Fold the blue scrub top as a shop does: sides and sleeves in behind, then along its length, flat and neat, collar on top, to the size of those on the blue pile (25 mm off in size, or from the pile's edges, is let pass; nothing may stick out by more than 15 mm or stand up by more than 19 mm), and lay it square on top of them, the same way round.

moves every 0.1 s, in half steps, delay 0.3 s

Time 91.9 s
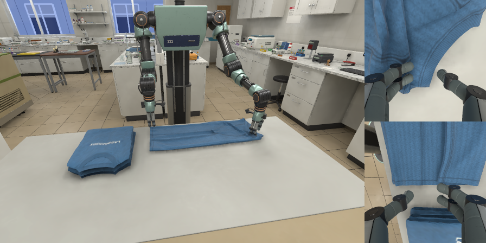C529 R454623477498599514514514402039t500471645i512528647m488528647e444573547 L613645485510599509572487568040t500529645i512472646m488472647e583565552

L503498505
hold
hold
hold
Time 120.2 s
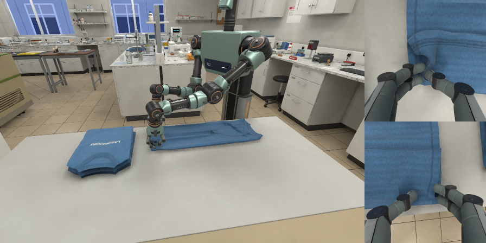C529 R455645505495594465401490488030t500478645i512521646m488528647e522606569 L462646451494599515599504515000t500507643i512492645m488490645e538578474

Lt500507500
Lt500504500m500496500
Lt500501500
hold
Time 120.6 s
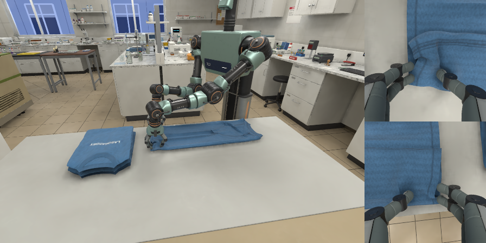C529 R455645505495594465401490488039t500471645i512528647m488528647e522606569 L462646451494599515599504515039t500529646i512473647m488473646e538579474

Lm500500501
R504498501 L502498501t500498500i500502500m500502500
Lt500494499i500505499m500505499
L500498500t500494499m500505499
R503500500
R504500501 Li500502500
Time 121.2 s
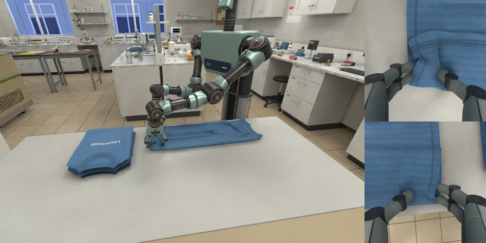C529 R455645505495594465401490488040t500471645i512528647m488528647e522606569 L462646451494599515599504515040t500529645i512473647m488472647e538578474

L502498501
R504498501 Lt500501500
L502498501t500501501
Li500500501
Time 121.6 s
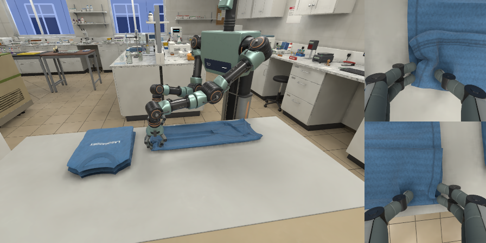C529 R455645505495594465401490488040t500471645i512528647m488528647e523606569 L461646451494599515599504515031t500524644i512477646m488476646e538578474

R503498500 Li500499501
R503500500 L502500501
R503502500 L502502501
R502504501 L503502500i500501500m500500501
R502506501 L503504500
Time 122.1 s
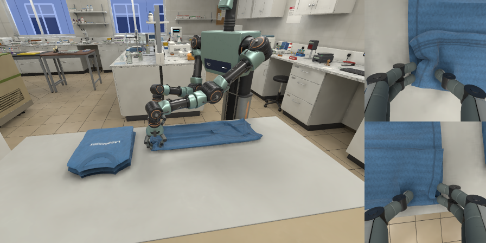C529 R455645504495594465401490488040t500471645i512528647m488528647e523606569 L461646451494599515599504515032t500525645i512477647m488476646e538578474

R502508501
R502508501 L504506501
R502508501 L504508501
R500510500
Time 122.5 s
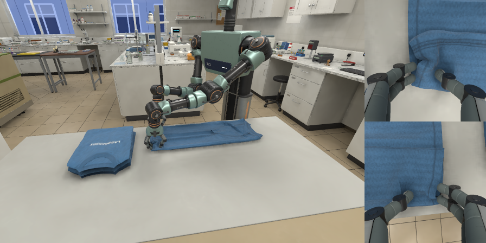C529 R456646504495594465401490488039t500471645i512528647m488528647e523606569 L461647451494599515599504515031t500525645i512477647m488476646e537577473

L502508501m500501500
hold
Rt500498501
hold
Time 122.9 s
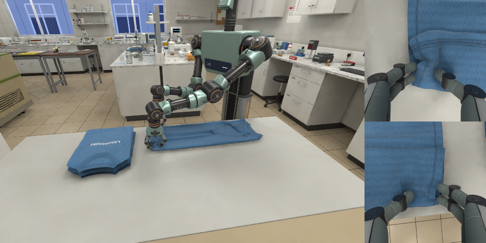C529 R456647504495593465401491488039t500472645i512528647m488528647e523606569 L461647451493599515599504515031t500525645i512477647m488476647e537577473

Lt500498500i500501500m500502500
Rt500504500i500496499m500496499 Lt500495499i500504499m500504499
Rt500509498i500492498m500492498 Lt500491498i500507498m500507498
Rt500513496i500489497m500489497 Lt500491498i500507498
Rt500514496i500488497m500488497 Lt500491498i500507498m500507499
R500504503t500511497i500491498m500490498 L504506501i500505499m500506499
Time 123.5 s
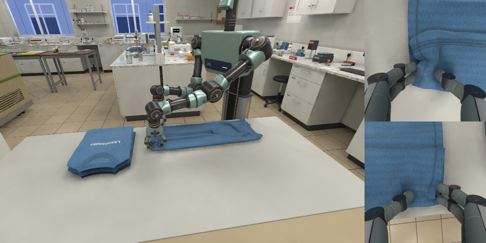C529 R456647504496594465401491488038t500472645i512527646m488527647e522606569 L461647451493599515599504515029t500524645i512478647m488477646e537576473

R503502502499500502500t500505500i500495500m500495500 Lt500497500i500503500m500504500
R503502502t500500502i500499501m500499501 Lt500500501i500501501m500501501
Rt500497503 Lt500501501i500500501
Rt500497502i500501501m500501501 Lt500502501i500499501m500499501
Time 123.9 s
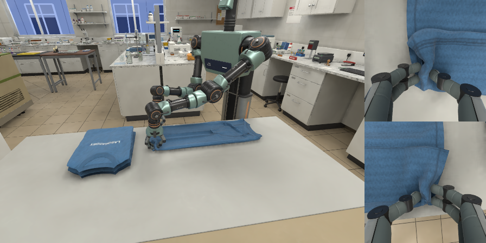C529 R455648504495594465401491488012t500486641i512515644m488515643e523606569 L461648451493599515599504515013t500515643i512486644m488484644e537577473

Rt500496502i500501501m500501502 Lm500499501
Rt500495502i500502501m500503502 Lt500503501i500499500
Rt500493502i500504501m500505502 Lt500504502i500497501m500497502
Rt500492502i500505501m500507501 Lt500505502i500496501
Rt500492502m500507501 Lm500496502
Rt500492503m500506502 Lt500505502m500496502
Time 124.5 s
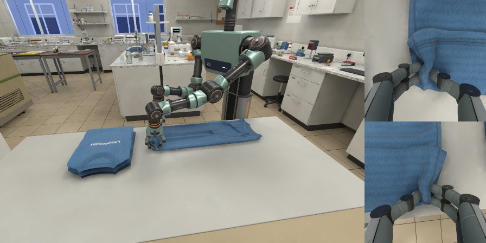C529 R456647505495593464401490489012t500486643i512516645m488514645e523606570 L461647451493599515599505515013t500515644i512485646m488485645e537577473

Rt500496502m500502501 Lt500502501i500501499m500497501
Rt500501500i500497499m500497499 Lt500498500i500504499m500501500
Rt500507498i500493498m500492498 Lt500495498i500506498m500503499
Rt500509497i500491497m500491497
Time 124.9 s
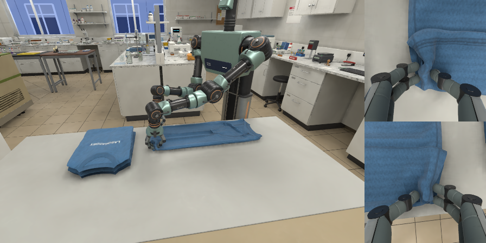C529 R455647504495593464401490489022t500482644i512521646m488521646e523606570 L461647451493599515599505515017t500517644i512482647m488484645e537577473

Rt500510497i500491498m500491498 Lt500494498i500505498m500505499
Rt500511496i500490497m500490497 Lt500491497i500508498m500507499
Rt500512495i500490497m500489497 Lt500487495i500510496m500510497
Ri500491497m500490497 L506504502t500485493i500512495m500512496
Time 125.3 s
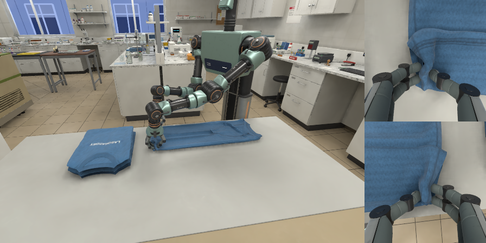C529 R456647505495593464401490488012t500487642i512516645m488516645e523606570 L461647451493599515599505515011t500514643i512486645m488486645e537577473

Rt500512495i500490497m500490497 Lt500485493i500512495m500512496
Rt500513494i500488496m500489496 Li500513495m500512495
Lt500485492
Rt500514493i500487495m500488496 L506504502m500513495
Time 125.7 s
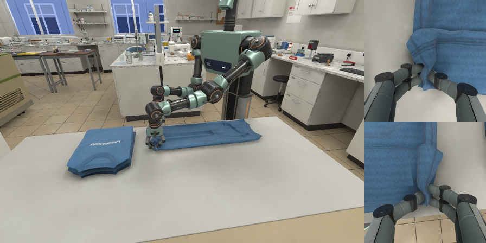C529 R455647505495593464401490488002t500491641i512511644m488511644e523606570 L461648451493599515599505515003t500510642i512490644m488489644e537577473

Lt500484492
Rt500515493
Rm500487495
Li500513495
Ri500486494
hold
Rt500516492
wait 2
